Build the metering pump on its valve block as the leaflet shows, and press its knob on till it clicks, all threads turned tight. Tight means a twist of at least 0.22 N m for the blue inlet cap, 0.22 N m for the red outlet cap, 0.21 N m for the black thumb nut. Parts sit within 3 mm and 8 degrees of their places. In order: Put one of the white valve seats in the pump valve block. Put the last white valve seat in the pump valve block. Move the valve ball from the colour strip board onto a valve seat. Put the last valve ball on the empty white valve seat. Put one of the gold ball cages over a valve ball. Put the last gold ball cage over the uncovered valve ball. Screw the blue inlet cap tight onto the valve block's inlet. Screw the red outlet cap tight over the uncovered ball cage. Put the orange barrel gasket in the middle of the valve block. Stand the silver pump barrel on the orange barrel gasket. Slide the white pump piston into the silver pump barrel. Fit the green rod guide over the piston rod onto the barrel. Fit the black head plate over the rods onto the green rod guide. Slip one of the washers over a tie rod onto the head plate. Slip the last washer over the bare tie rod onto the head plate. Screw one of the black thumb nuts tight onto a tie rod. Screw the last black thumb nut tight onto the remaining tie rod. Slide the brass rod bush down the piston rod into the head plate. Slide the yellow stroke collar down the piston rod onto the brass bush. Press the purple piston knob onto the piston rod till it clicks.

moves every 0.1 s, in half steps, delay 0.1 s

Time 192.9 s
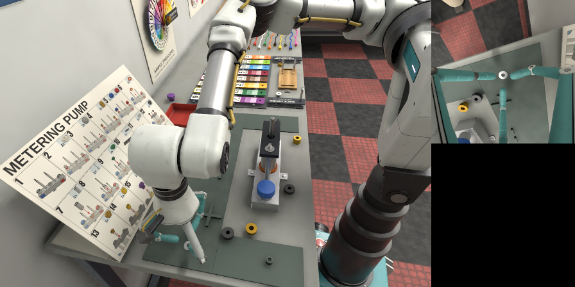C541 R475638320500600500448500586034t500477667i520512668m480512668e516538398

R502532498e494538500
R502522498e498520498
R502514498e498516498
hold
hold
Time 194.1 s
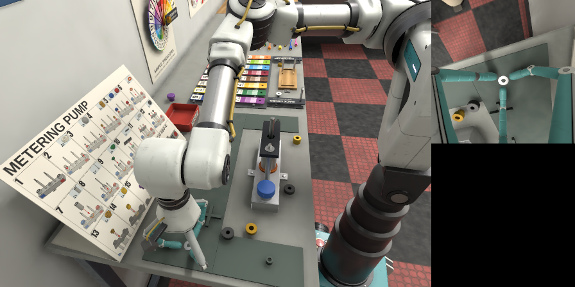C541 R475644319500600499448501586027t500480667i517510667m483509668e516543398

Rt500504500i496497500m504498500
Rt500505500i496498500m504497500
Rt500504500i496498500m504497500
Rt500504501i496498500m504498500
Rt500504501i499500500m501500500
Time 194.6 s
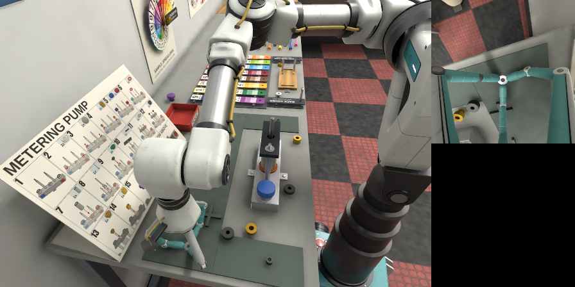C541 R475644319500600500448500586015t500487667i513507668m488507668e516543398

R502500500t500501500i498499499m502499499
Rt500502498i495497497m505497497
R500500502t500503498i494496496m506496496
Rt500503498
hold
hold
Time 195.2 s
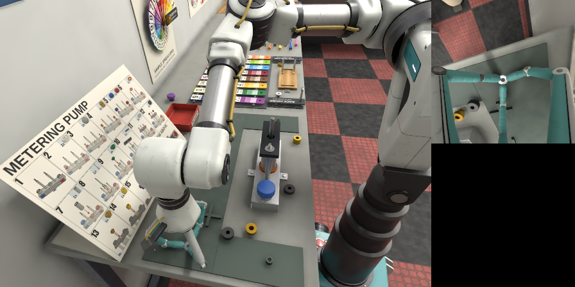C541 R475643320500600500448500586015t500487667i513507668m488507668e516543398

R504484502
R510468508
R523446521
R539434539
R555424561
R570422574e518428592
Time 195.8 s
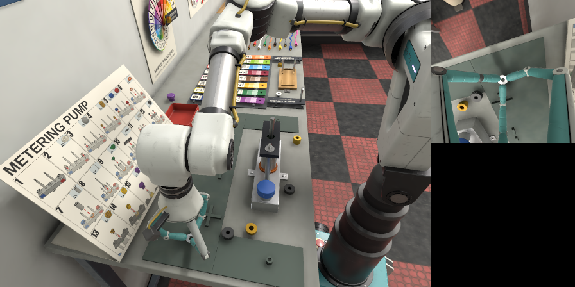C541 R479635324500600500448500586015t500487667i512507668m488507668e517536406

R578420584502500500500
R580418586
R582418588
R580418588
R580418588
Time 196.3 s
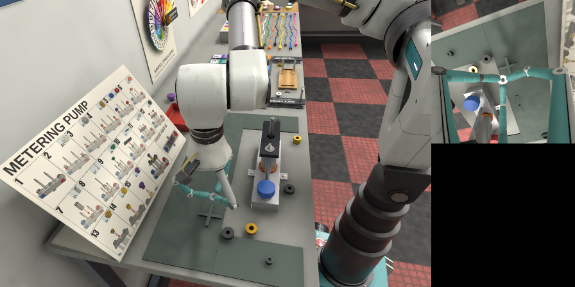C541 R493621339499600500448499586015t500487667i512507668m488507668e522523423

R582418586e556446597
R580418586e564446597
R580418586e570450594
R580418586e576454594
R580420586
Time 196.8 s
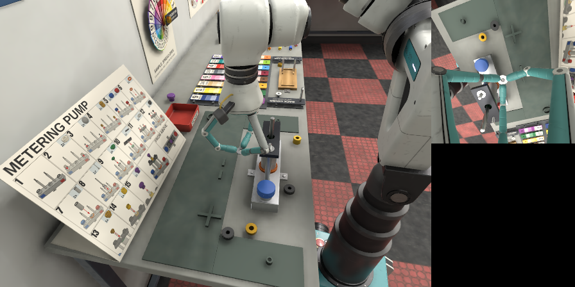C541 R509604358499600500448500586015t500487667i512507668m488507668e534512444

R580420584
R576428580
R566452568
R551482553
R535510535
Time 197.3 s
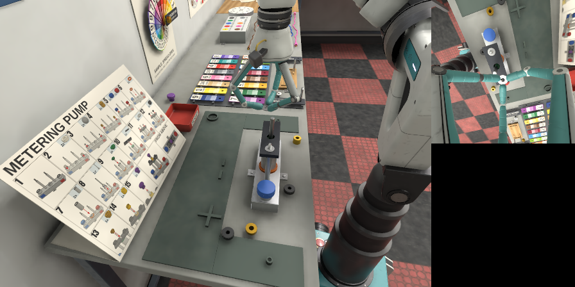C541 R525589376499600500448499586015t500487667i512507668m488507668e551504462

R518522520
R510524510
R504518504
hold
R502506500
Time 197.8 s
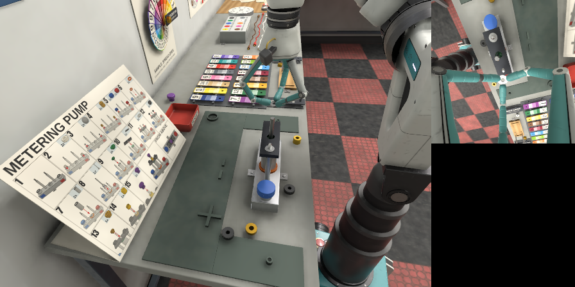C541 R530592381500600500448500586015t500487667i512507668m488507668e554507468

hold
hold
hold
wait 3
R500498494
hold
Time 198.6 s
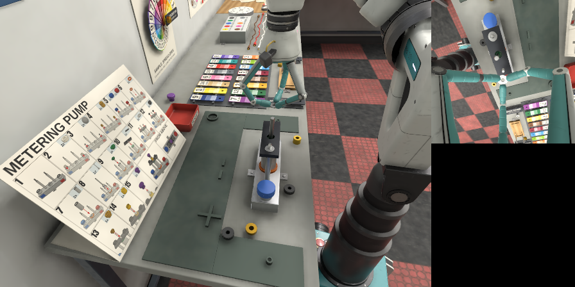C541 R530593381500600500448500586015t500487667i512507668m488507668e554507468

hold
hold
R502498498
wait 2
R502518500
R500540500
R500554500
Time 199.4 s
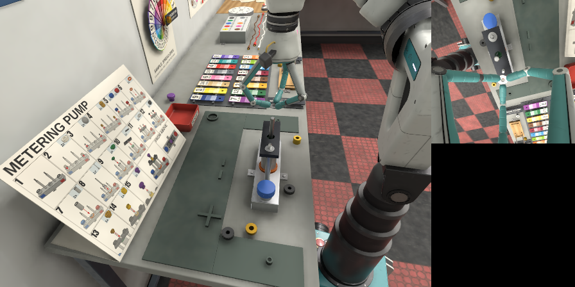C541 R530594381500600500448500586015t500487667i512507668m488507668e554507467

R500554498e490516502
R504544494500498500500e514456480
R504534496e541392449
R504524494e560352419
R500520498e566350400
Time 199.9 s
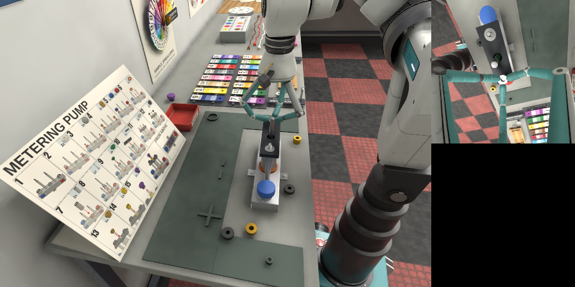C541 R530605381500600501448500585015t500487667i512507668m488507668e554504464

R500518500498502500500e556382407
R500518500e540418423
R500508500500502502500e525454453
Re514480480
hold
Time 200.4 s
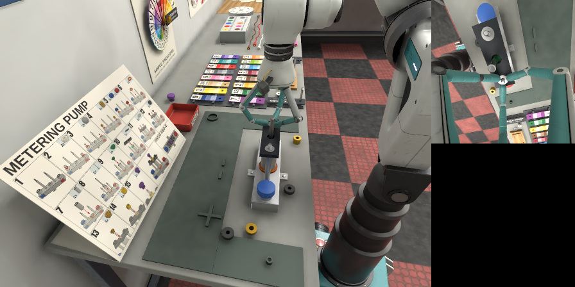C541 R529608381500600500448500586015t500487667i513507667m488507667e563480446

hold
hold
Ri494497498m507498497
Rt500502499i497499499m503499499
Rt500499500i499500500m500499500
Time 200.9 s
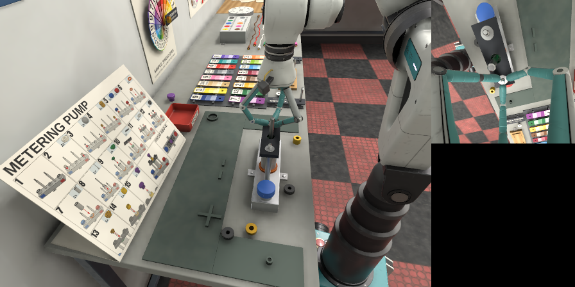C541 R529608382500600500449500586015t500487667i513507668m488507668e564479445

R500496496i501500500m499500500
Rt500498500i502501500m498501500
Rt500497500i503502500m497502500
Rt500492501i506504500m493504500
R502490498
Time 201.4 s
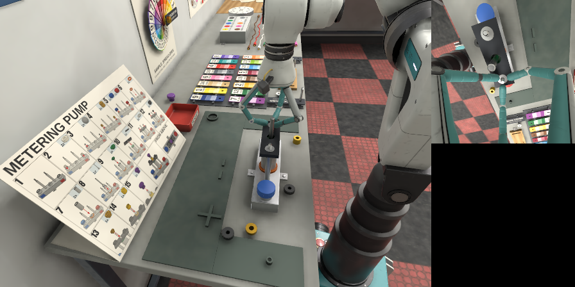C541 R529608382500600500448500586020t500484667i515508668m485508668e564479445

R502472498t500495500m496503500
R502454498
R502442496
R502448496
hold
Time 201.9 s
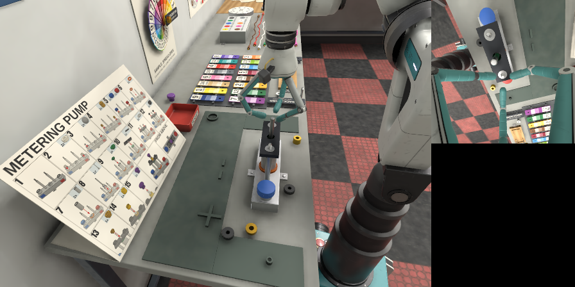C541 R529601382499600500449500586032t500478667i519511668m480511668e567479448

hold
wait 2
R502498498
Rt500499501
Rt500491511i507504510m493504510
Rt500468526i526515526m474515526
